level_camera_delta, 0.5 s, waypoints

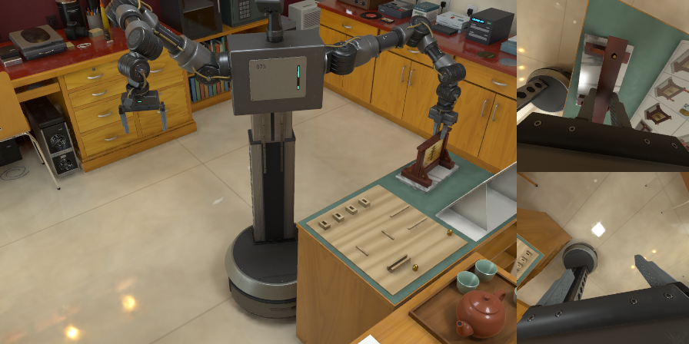R -389 788 1330, 0 100 0, -99 0 -11, 110. L 752 1132 1782, 0 100 0, 67 0 -74, 25. Base. Camera 1332, -2 59 81, 100 3 0

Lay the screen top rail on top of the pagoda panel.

R500500500 L499511500500500500475 B500500500
